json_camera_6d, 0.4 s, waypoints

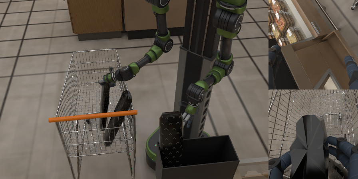R -200 -36 2067, -39 31 87, 92 4 39, 43, tips 0 -24 145, 12 36 146, -12 36 146. L 284 214 1714, -36 91 22, 52 0 86, 126, tips 0 75 145, 12 -74 147, -12 -74 147. Camera 2346, -2 -73 -68
{"right": {"position": [-0.200, -0.036, 2.067], "rotation": [-0.087, -0.950, 0.300, 0.918, 0.041, 0.395], "gripper": 0.043, "thumb": [0.000, -0.024, 0.145], "index": [0.012, 0.036, 0.146], "middle": [-0.012, 0.036, 0.146]}, "left": {"position": [0.284, 0.214, 1.714], "rotation": [-0.776, -0.422, 0.469, 0.517, 0.003, 0.856], "gripper": 0.126, "thumb": [0.000, 0.075, 0.145], "index": [0.012, -0.074, 0.147], "middle": [-0.012, -0.074, 0.147]}}

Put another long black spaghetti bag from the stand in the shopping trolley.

{"right": {"position": [-0.128, -0.032, 2.090], "rotation": [-0.012, -0.946, 0.323, 0.854, 0.158, 0.496], "gripper": 0.028, "thumb": [0.000, -0.001, 0.136], "index": [0.012, 0.014, 0.141], "middle": [-0.012, 0.013, 0.141]}, "left": {"position": [0.285, 0.214, 1.714], "rotation": [-0.776, -0.422, 0.469, 0.516, 0.003, 0.856], "gripper": 0.126, "thumb": [0.000, 0.075, 0.145], "index": [0.012, -0.074, 0.147], "middle": [-0.012, -0.074, 0.147]}}
